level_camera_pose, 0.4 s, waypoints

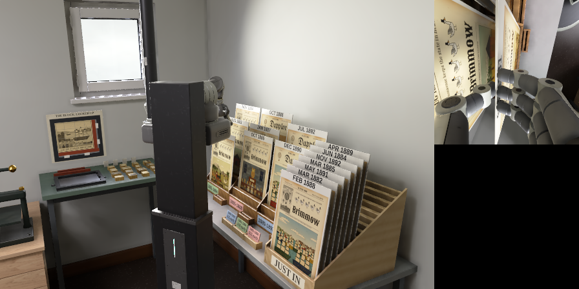R 14 439 2137, 8 100 5, -89 9 -45, 0, tips 0 -26 176, 30 -6 167, 0 -6 167, -30 -6 167. Base. Camera 820, -1 23 97, 100 3 0
R503610784508600505411509455000t500500500i500500500m500500500r500500500 B500500500

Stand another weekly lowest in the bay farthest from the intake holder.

R503610784508600504411509455016t500481500i500508506m500508506r500508506
